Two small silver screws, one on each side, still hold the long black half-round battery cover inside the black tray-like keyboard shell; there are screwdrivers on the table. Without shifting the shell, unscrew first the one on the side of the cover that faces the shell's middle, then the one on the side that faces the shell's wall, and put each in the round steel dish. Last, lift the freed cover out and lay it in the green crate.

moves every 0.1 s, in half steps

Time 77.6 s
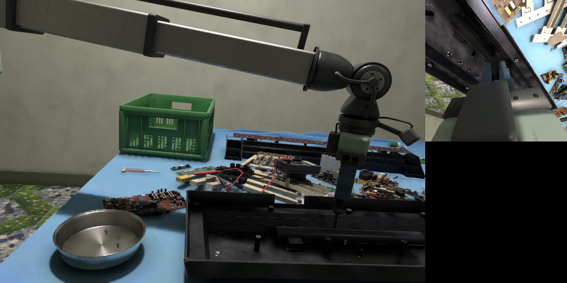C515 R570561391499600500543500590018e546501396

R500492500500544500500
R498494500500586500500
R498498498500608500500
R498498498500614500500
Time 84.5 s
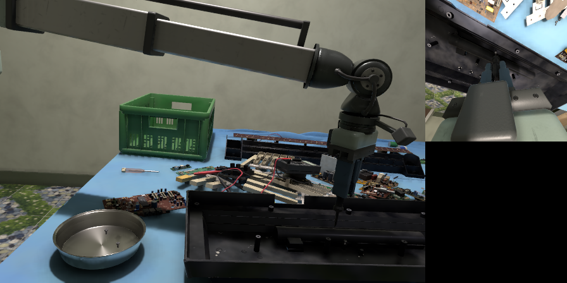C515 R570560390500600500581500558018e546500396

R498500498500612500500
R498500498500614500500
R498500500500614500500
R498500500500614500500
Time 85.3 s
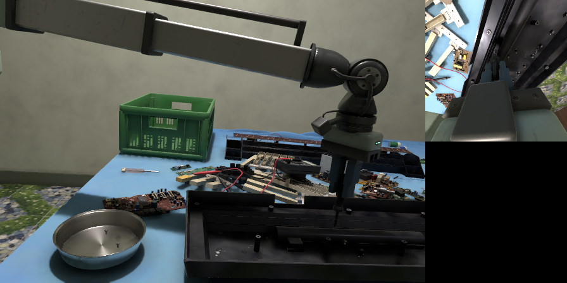C515 R569560390500600500562500422018e544500396

R500500502500614500500
R500500502500614500500
R501500504502612500500
R501500504502612500500
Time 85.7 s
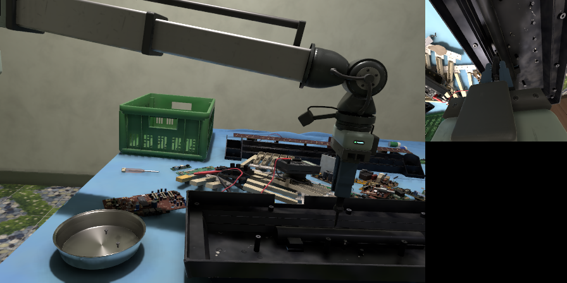C515 R569560391500600500476500403018e544500396

R500500502500616500500
R500498502500614500500
R500500502500616500500
R502500502500616500500
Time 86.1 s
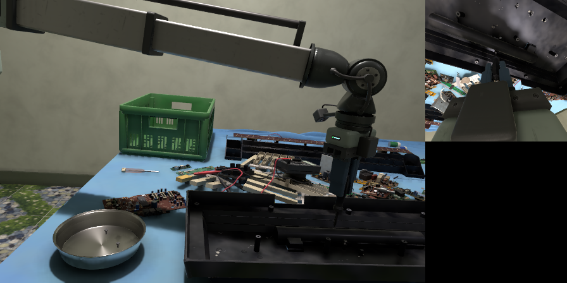C515 R569560392500600500412500452018e544500397

R502500502500612500500
R502498500500612500500
R502498500500616500500
R504500499500616500500
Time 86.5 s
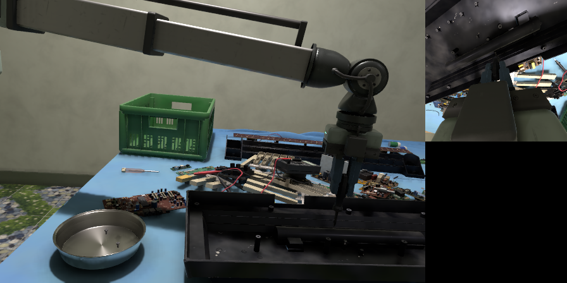C515 R569560392500600500405500530018e545500397

R504500499500616500500
R502500498500614500500
R502500498500612500500
R502502498500612500500
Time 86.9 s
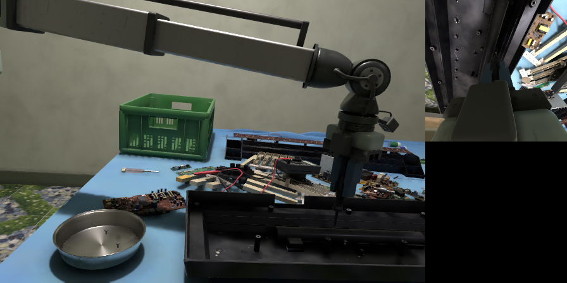C515 R570560391500600500456500590018e546500397

R502506498500596500500
R500512498500552500500
R500514500500496500500
R498510502500438500500
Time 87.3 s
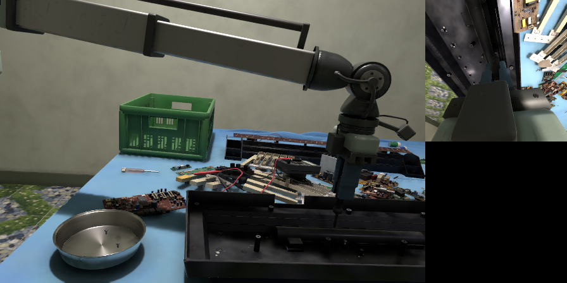C515 R570561391500600500494500600018e546501396

R498510502500400500500
R498510502500384500500
R498510502500384500500
R496510503500382500500
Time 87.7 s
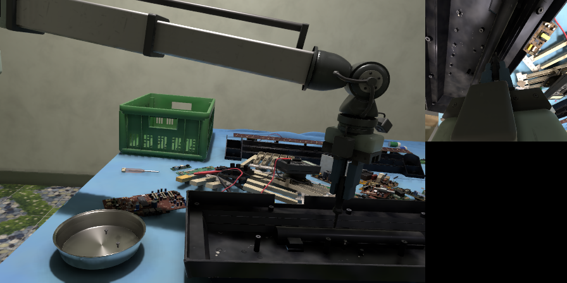C515 R570561391500600500428500570018e546501397

R496508501500384500500
R496508501500384500500
R496508501500384500500
R498508498500382500500
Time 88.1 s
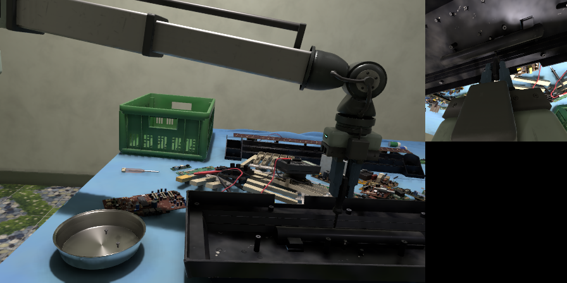C515 R569561392501600500400501496018e544501397

R498508498500384502500
R498508498500382502500
R498510498498382500500
R498508498498384500500
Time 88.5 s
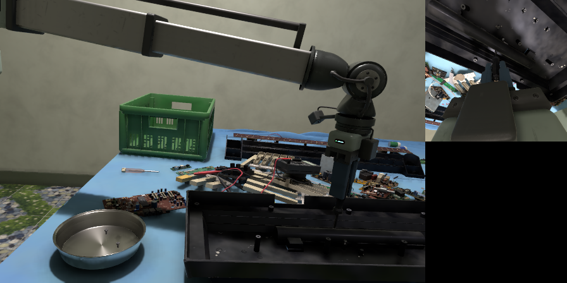C515 R569561391501600500435500424018e544501397

R499508496500384500500
R499508496500382500500
R499508496498382500500
R500508498498382500500
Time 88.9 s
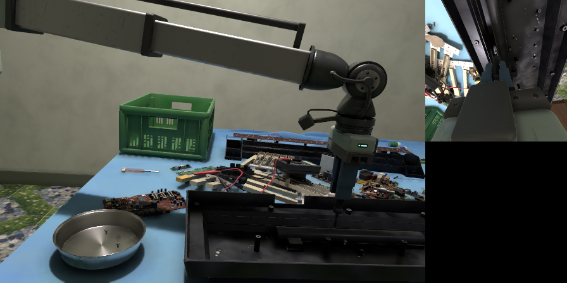C515 R569561391501600500511500401018e544501396

R502508498498384500500
R502508498498386500500
R502508498498384500500
R504508497500384500500
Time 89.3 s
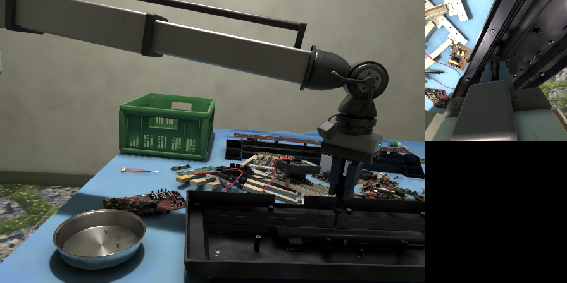C515 R569561390500600500580500439018e544501396

R504508499500384500500
R504508499498382500500
R502508502498382498500
R502508502500384498500
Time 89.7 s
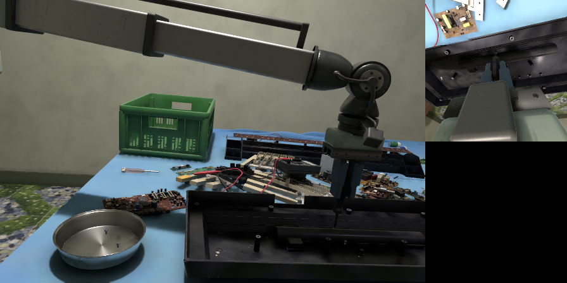C515 R569561390500600500599500516018e545501395

R502508502500382500500
R502508502500384500500
R502508502500384500500
R500508502500420500500
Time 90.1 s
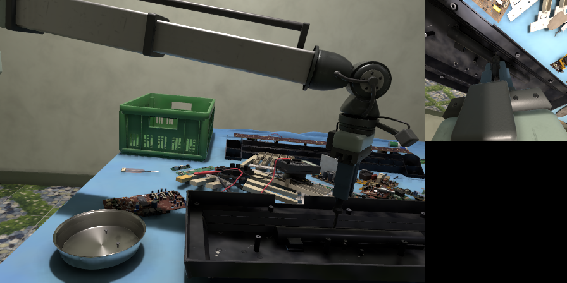C515 R570561391500600500556500583018e546501396

R500508502500464500500
hold
hold
R500500500500498500500
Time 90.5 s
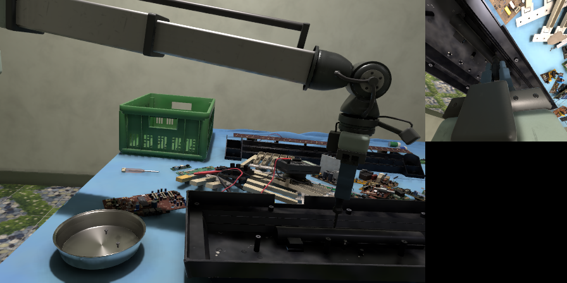C515 R570561391500600500543500590018e546501396

R500492500500506500500
R500490500500544500500
R500494498500588500500
R498498498500612500500
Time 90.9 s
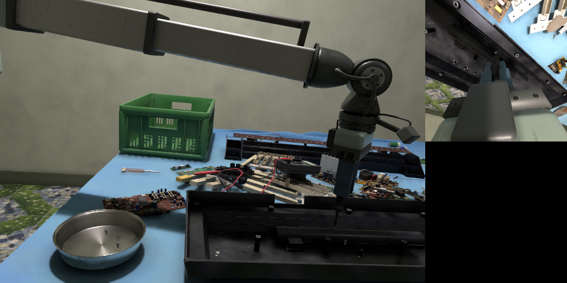C515 R570560391500600500569500573018e546499396

R498500498500616500500
R498500498500616500500
R498500498500618500500
R498498500500614500500
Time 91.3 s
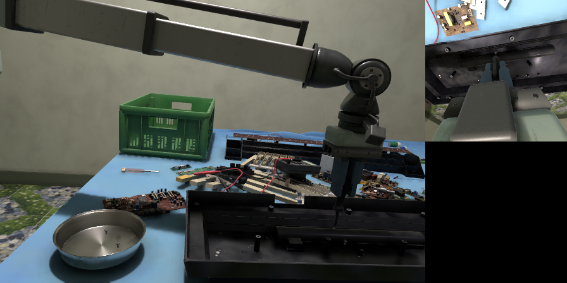C515 R569560390500600500600500499018e545500395

R498500500500616500500
R498500500500614500500
R496500501500614500500
R498498502500612500500
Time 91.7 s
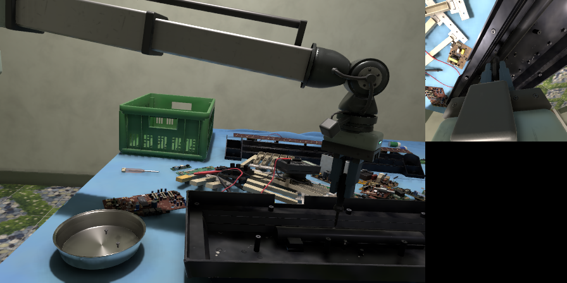C515 R569560390500600500568500427018e544500396

R498500502500614500500
R498500502500612500500
R498500502500612500500
R501500504502610500500
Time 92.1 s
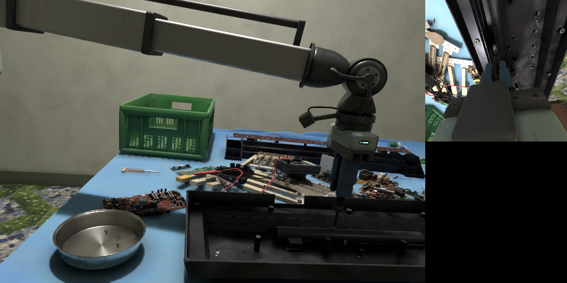C515 R568560391500600500495500400018e544500396

R501500504502614500500
R500500502500614500500
R500498502500614500500
R502498502500612500500
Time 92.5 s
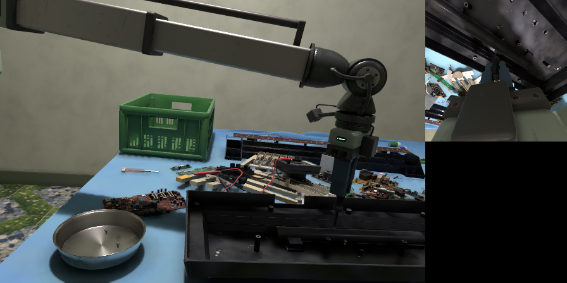C515 R569560391500600500425500434018e544499397

R502500502500614500500
R502500502500612500500
R502500500500610500500
R504502499500612500500
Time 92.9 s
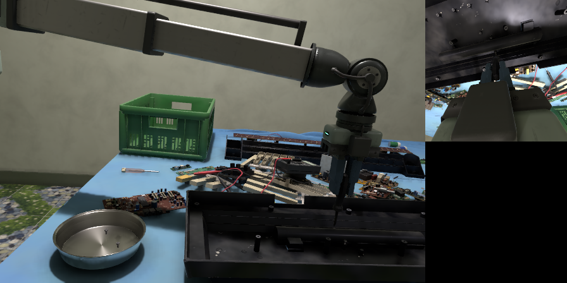C515 R569560392500600500400500508018e545499397

R504506499500604500500
R502510500500564500500
R500514500500514500500
R498510500500454500500
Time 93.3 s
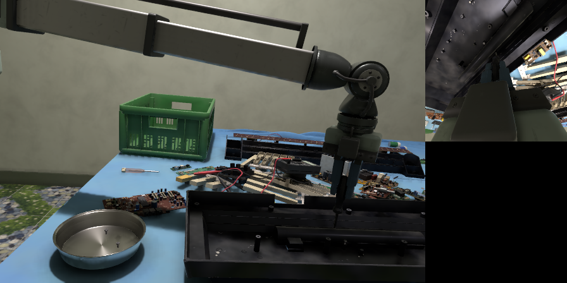C515 R570561392500600500415500552018e545501397

R496510501500412500500
R496510501500390500500
R496510499500386500500
R498510498500384500500
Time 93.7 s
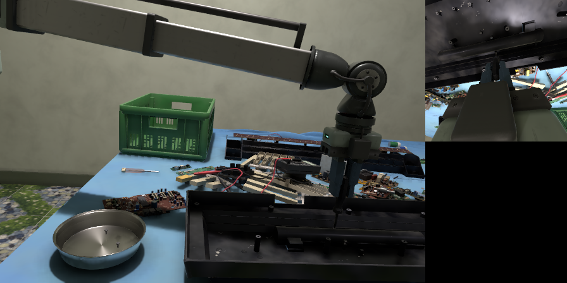C515 R569561392501600500401501486018e544501397

R498510498500386502500
R498510498500388502500
R498510498500384500500
R497510496500386500500
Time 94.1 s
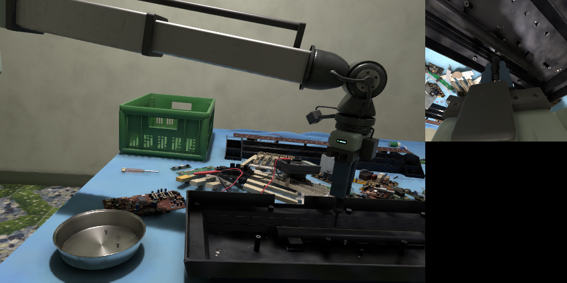C515 R569561391501600500441501420018e544501396

R499510496498384500500
R499510496498384500500
R500510498498384500500
R501510496498384500500
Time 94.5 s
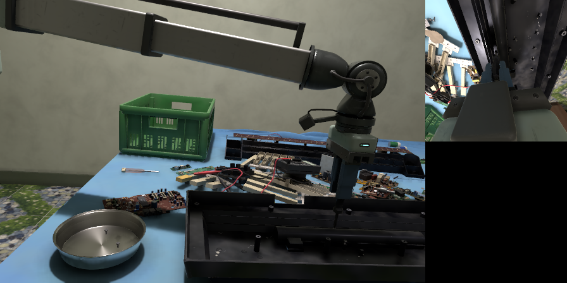C515 R569561391501600501517500401018e544501396

R502510498498386500500
R502510498500384500500
R502508498498386500500
R502508500498386500500
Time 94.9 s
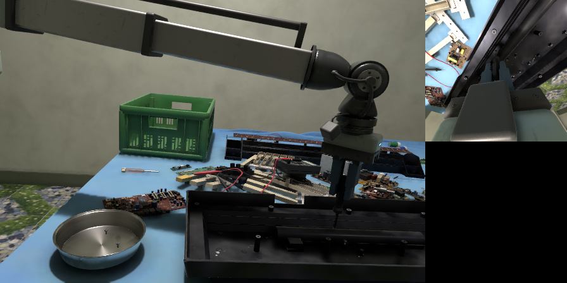C515 R569561390500600501583500444018e544501395

R502508500498386500500
R504508499500382500500
R502508500500380500500
R502508502500380500500
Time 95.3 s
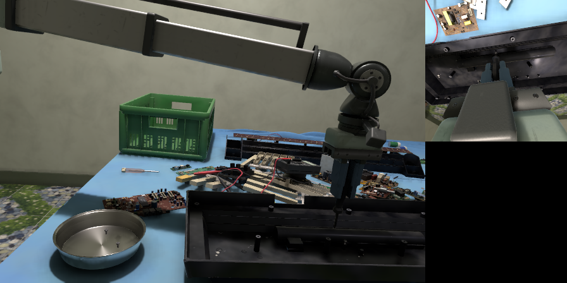C515 R569561390500600501598500521018e545501395

R502508502500378500500
R503508504500382500500
R500508502500394500500
R500508502500438500500
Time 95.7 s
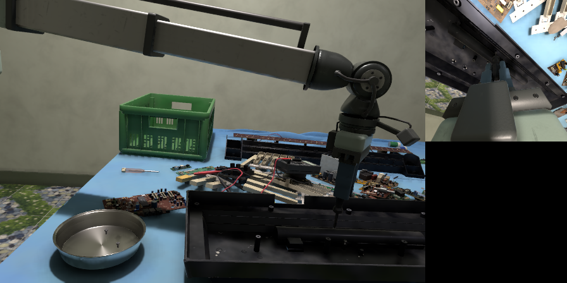C515 R570561391500600500552500585018e546501396

R500508502500474500500
hold
hold
R500500500
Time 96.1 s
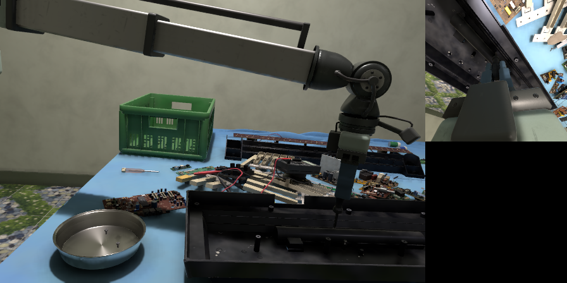C515 R570561391499600500543500590018e546501396

R500488500500502500500
R500472500500516500500
R498454500500538500500
R496434501500562498500
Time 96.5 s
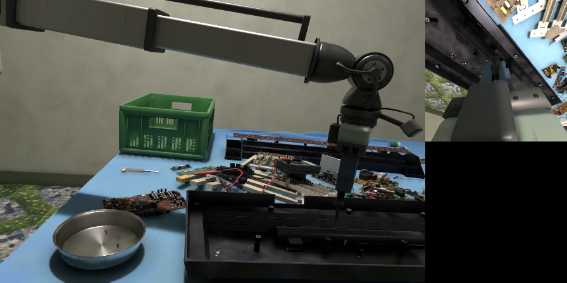C515 R570556391500600500554500584018e546496396

R486424503501580492500
R457434518502588475500
R425454534502590455500
R399476547506584444500
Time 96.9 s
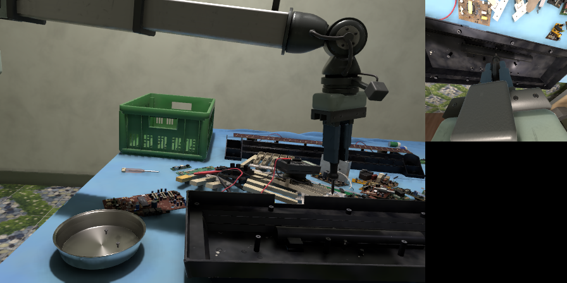C515 R562543394516599497591486539018e528485401

R385484550512580445500
R374490554522578453500
R372494556528576466500
R372496556533574480500
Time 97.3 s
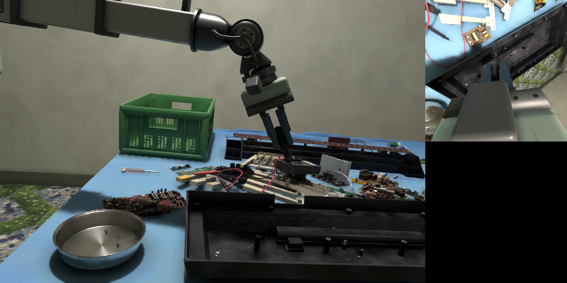C515 R537541405545589492587455483018e487487414

R368500557537572491500
R366502555540572495500
R366502555542572494500
R370508557540570497500
